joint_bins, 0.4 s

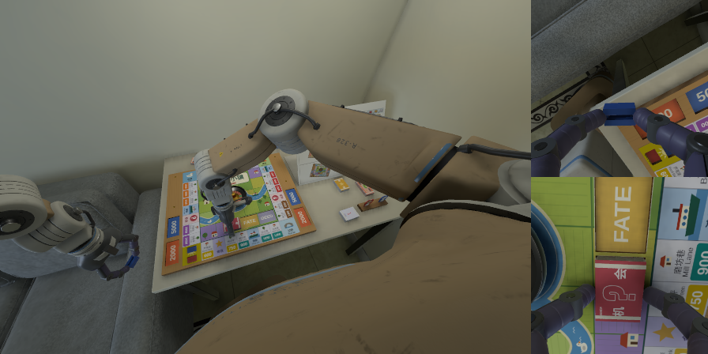R joints 86 -9 -127 69 -54 8 5, 385 -62 32, 0 0 -100, -97 23 1, 43, tips 0 -31 146, 0 29 146. L joints 96 26 -117 98 -64 0 -61, 387 229 106, 0 0 -100, 75 -67 0, 24, tips 0 21 145, 0 -20 147. Torso joints 536. Base. Camera 87 -36 640, 55 -31 -78, -49 -87 0

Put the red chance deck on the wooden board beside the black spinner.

128 128 128 128 128 128 128 126 128 124 128 128 135 128 128 127 128 128 128 128 127 20 128 128 128 128 128 128 128 128 128 128
